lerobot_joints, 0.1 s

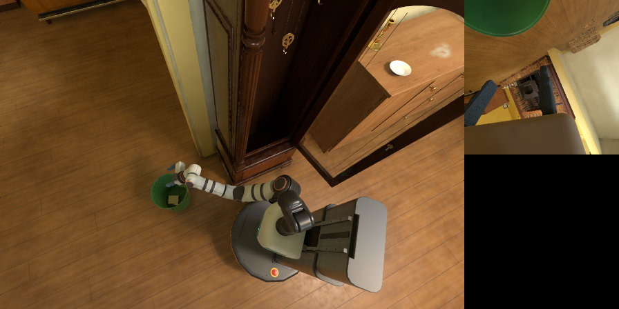R joints 40 -12 65 16 -58 -20, 668 -42 460, 68 44 -59, -43 89 16, 96. Torso joints 322. Camera 222 130 1630, 13 -38 -92, -94 -35 1
{"j1.pos": 40.4, "j2.pos": -12.2, "j3.pos": 65.0, "j4.pos": 16.5, "j5.pos": -58.0, "j6.pos": -20.1, "grip.pos": 100, "t1.pos": 322.2}

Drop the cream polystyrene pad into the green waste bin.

{"done": true}
